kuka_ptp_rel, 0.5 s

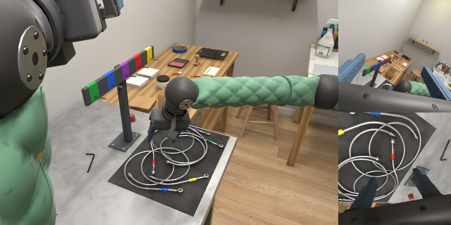R joints 77 -4 -79 86 -123 89 -83, 733 361 142, 33 16 -93, 15 96 22, 70. L joints 28 55 45 129 -94 84 16, 500 567 604, 93 -36 -7, -35 -93 14, 110. Torso joints 629. Camera 127 588 670, 77 -32 -55, -39 -92 -1

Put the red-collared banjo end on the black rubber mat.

END
